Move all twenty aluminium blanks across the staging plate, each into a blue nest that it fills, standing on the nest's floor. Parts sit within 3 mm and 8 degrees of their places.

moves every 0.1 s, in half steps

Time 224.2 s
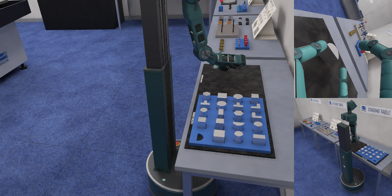C530 R615694689499523597584447514069t500458653i536521653m462522653e571647620

R480460523500464455500t500512500i490494500m510494500
R475464529501454442500t500505500i495497500m506497500
R472468529502446435500t500505500i496498500m504497500
R469476526502440432500t500501500m501499500
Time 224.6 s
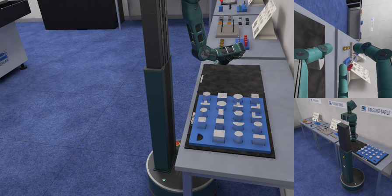C530 R609686694478528593548420535048t500468653i527516653m471517653e570647622

R471484521501436431500t500505498i493496497m506497498
R475492517499434432500t500501500i499499500m501499500
R479498513499432435500t500503499i496498499m503498499
R483504509498430436500t500505499i494496498m506496498
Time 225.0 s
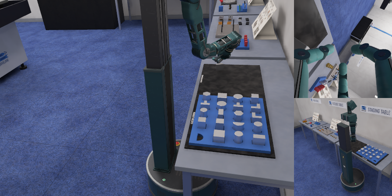C530 R603685697453545576483411543041t500471652i524514652m474515652e571646626

R489510506498428436500t500499501i502501501m500500501
R499512504494428438500i504502501
R506514503492428439500t500496501
R514516503491428438500
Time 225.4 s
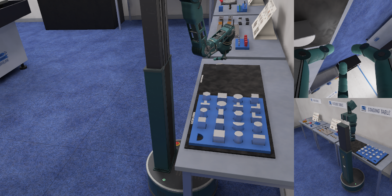C530 R602688698447572545427434520042t500471653i525514652m475515653e572645631

R523516503489428436500
R533512507487428436500
R537510511484430437500
R535510512482438441500
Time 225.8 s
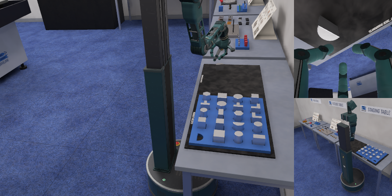C530 R610691698471595514406475477043t500470652i526515652m474515653e570645635

R533512512484448448500
R526516511488464463500
R516518507494478477500
R509512503497490489500
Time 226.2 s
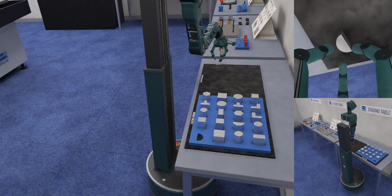C530 R616695700498600500413498452043t500470652i526515652m474515653e567645636

hold
hold
hold
R500514500
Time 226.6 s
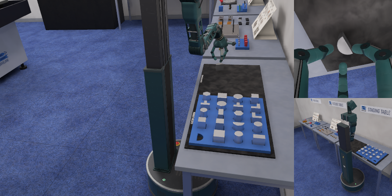C530 R616695700500600500413500451043t500470652i526515652m474515653e567645636

R497528500501500499500
R499538499
R500542500
R500538500
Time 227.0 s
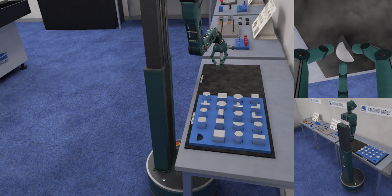C530 R616704700500600500413500451043t500470652i526515652m474515653e566645635

R500526500
R500512500
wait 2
Rt500503500i498499500m503498500
Rt500508500i493496500m508495500
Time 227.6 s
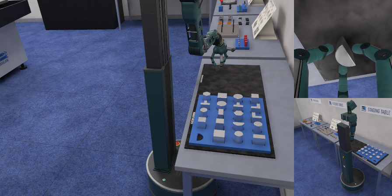C530 R616706700500600500413500451043t500470652i526515652m474515653e566645635

Rt500512500i490494500m511494500
Rt500511500i490494500m507496500
Rt500501498i497498498m504498497
Rt500504496i492495494m509495494
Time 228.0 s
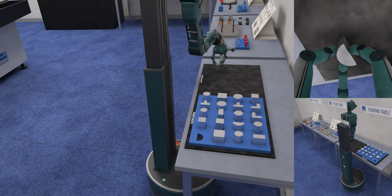C530 R616706700500600500413500451028t500478653i520511654m481511654e566645635

Rt500509494i486492491m515492491
Rm513492493
R500496500
R500476500m513493493
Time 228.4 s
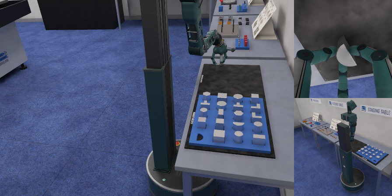C530 R616706700500600500413500451027t500479651i519511652m482510651e566645635

R501454499
R514432494500508500500t500509496i486492492m514492493
R531422488500520500500t500510495i484491491m515492492
R558436475500540500500t500512495i483490490m516491491
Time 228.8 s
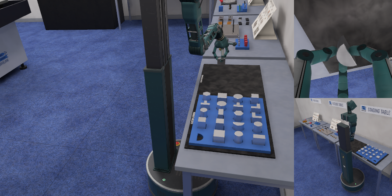C530 R619693699501600500410501457026t500479651i519511651m482510651e568645636

R584460460499560501500t500511495
R603480441499576501500
R608492424500586500500
R604498409500590500500
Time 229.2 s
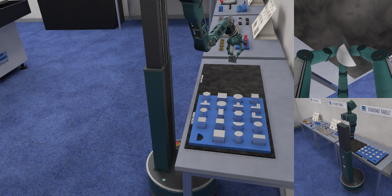C530 R640688687499600501400499508026t500479651i519511651m482510651e578641641

R597500399499594499500
R584500392499596499500
R572498383499598499500
R560498379497598500500
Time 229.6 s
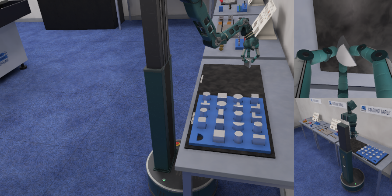C530 R658688664500600501430499571026t500479651i519511651m482510651e591636640

R548498379499598499500
R544498384501598496500
R544496386506596491500
R544494392508594486500
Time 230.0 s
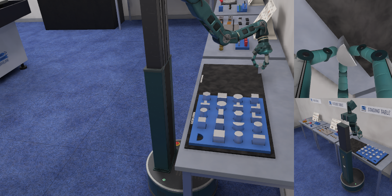C530 R669688639504600502496498600026t500479651i519511651m482510651e603631633

R544494398510594482500
R550492403513592476500
R556490403514590472500
R551490399517592472500
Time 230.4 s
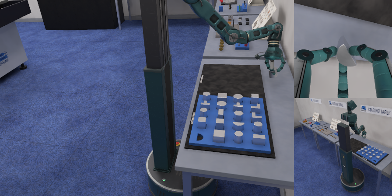C530 R680686618523597503559484579026t500479651i519511651m482510651e611626622

R543490394520592472500
R527492389521592476500
R510496387524592481500
R499496387525592486500
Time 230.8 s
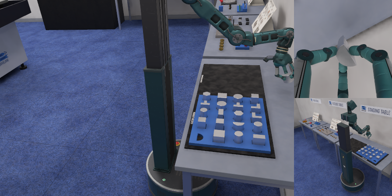C530 R687685594540592495590462521026t500479651i519511651m482510651e615623608

R489496388525594488500
R472498391525594491500i483489490m516492492
R458500394527594496500
R445500402528592500500
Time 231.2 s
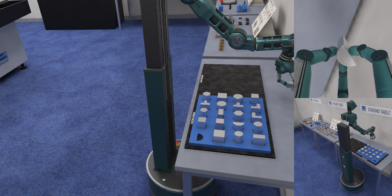C530 R682685570538591485577459451026t500479651i519511651m482510651e612623594

R438500406530592501500
R426504416528592505500
R413506426530592510500i483489490m516492492
R405506437531592514500i483489490m516492492
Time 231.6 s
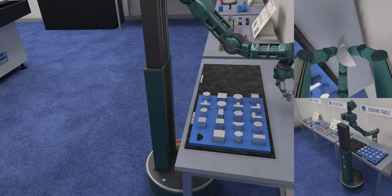C530 R666686552523596484526478406026t500479651i519511651m482510651e603625582

R402506443531590517500i483489490m516492492
R403508444527592515500i483489490m516492492
R409506439521592513500i483489490m516492492
R407504434516594510500i483489490m516492492
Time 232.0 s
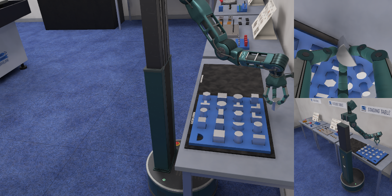C530 R645687539505600495461497408026t500479651i519511651m482510651e591628575

R406502430513596507500i483489490m516493492
R403502425507598504500i483488490m516493492
R399500420501598501500i483488490m516493492
R392500425499596501500i483488490m516493492
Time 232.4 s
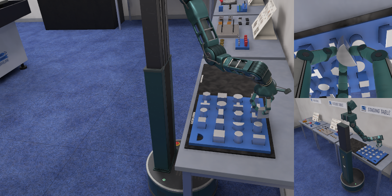C530 R624688523500600501410500457026t500479651i519511651m482510651e577634573

R385500432499596501500i483488490m516493492
R376498443499594501500i483488490m516493492
R369498453499594501500i483488490m516493492
R367500467499592501500i483488490m516493492
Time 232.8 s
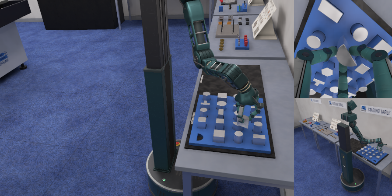C530 R598688510501600501404500527026t500479651i519511651m482510651e564639577

R364500481499590501500i483488490m516493492
R361500496499588501500i483488490m516493492
R363500508500586503500i483488490m516493492
R377502520500576503500i483488490m516493492
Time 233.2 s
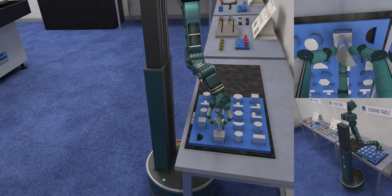C530 R569688508502600501441500580026t500479651i519511651m482510651e555643587

R397508525499566504500i483488489m516493492
R428534522500546503500i483488489m516493492
R456556516500528503500i483488489m516493492
R480558509i483488490m516493492
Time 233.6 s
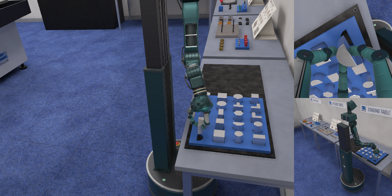C530 R552694512502600500474501596026t500479651i519511651m482510651e552646594

R494544503500504503500i483488490m516493492
R500522500i483488490m516493492
Rt501511495i483488490m516493492
Rt501511495i483488490m516493492
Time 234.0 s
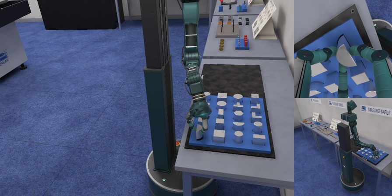C530 R551701512500600500476500597026t500479651i519511651m482510651e552646595

Rt501511495i483488490m516493492
Rt501511495i483488490m516493492
R503502500500498500500t501511495i483488490m516493492
R503508500t501511495i483488490m516493492
R503510500t501511495i483488490m516493492
